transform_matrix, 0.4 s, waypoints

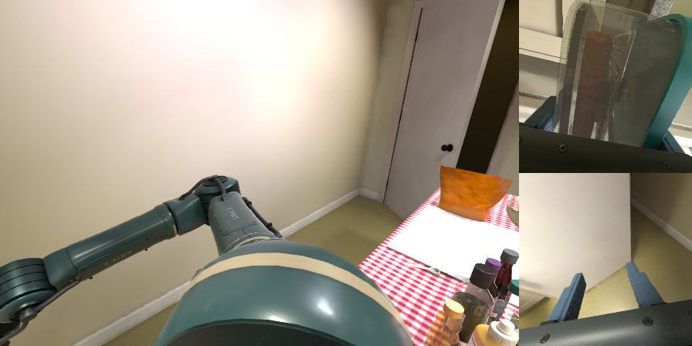R 535 -194 970, 66 39 -65, 49 -87 -3, 55. L 155 375 802, 83 55 -1, 0 1 100, 87. Base. Head -80 20. Camera 46 -91 1356, 17 -92 -34, -98 -18 0
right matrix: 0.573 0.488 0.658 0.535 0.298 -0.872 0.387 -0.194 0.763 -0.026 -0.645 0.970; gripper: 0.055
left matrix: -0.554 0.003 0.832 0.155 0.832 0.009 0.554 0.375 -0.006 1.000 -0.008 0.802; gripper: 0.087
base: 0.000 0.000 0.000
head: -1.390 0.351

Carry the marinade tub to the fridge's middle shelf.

right matrix: 0.572 0.489 0.658 0.535 0.300 -0.872 0.387 -0.194 0.763 -0.024 -0.646 0.970
left matrix: -0.566 -0.023 0.824 0.155 0.824 -0.016 0.566 0.374 0.000 1.000 0.028 0.806; gripper: 0.080
base: 0.002 -0.003 -0.006
head: -1.382 0.353
